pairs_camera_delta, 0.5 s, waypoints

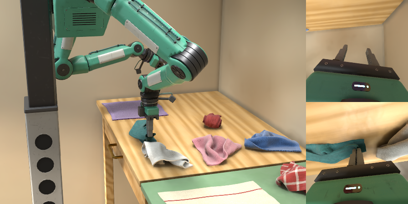R -13 126 1811, 0 96 28, 26 27 -93, 3. L 93 -172 2221, 86 38 34, -11 -50 86, 60. Base. Camera 846, 0 -95 -30

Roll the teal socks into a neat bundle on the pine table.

R: position x=+8 y=+18 z=-10 rotation rx=+0.2 ry=+1.7 rz=+0.3 grip=+1 | L: position x=+0 y=+0 z=+0 | base forward=+0 left=+0 turn_left=+0.0
